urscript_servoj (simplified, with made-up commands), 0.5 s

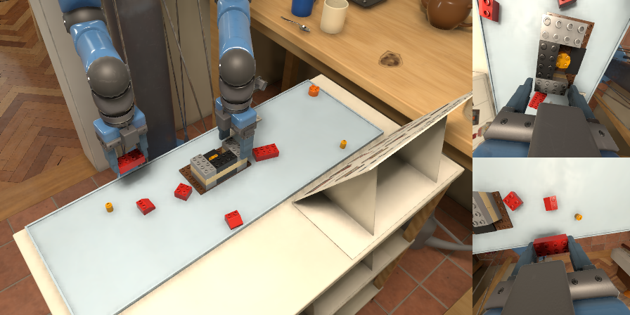R joints 15 -12 118 0 -106 -16, 348 -288 114, 0 -1 -100, 2 -100 1, 62. L joints -37 14 83 0 -97 -53, 434 -49 82, 0 0 -100, -100 0 0, 72. Torso joints 784. Base. Camera 974 -502 804, -51 44 -74, 63 78 3
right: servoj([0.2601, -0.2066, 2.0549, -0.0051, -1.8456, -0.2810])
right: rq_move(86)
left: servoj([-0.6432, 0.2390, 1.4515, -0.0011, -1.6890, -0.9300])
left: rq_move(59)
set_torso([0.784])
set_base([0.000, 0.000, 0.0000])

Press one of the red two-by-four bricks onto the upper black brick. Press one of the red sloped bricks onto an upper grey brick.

right: servoj([-0.0276, -0.1084, 1.9927, 0.0000, -1.8868, 0.0167])
right: rq_move(113)
left: servoj([-0.6221, 0.1183, 1.6635, -0.0005, -1.7807, -0.9511])
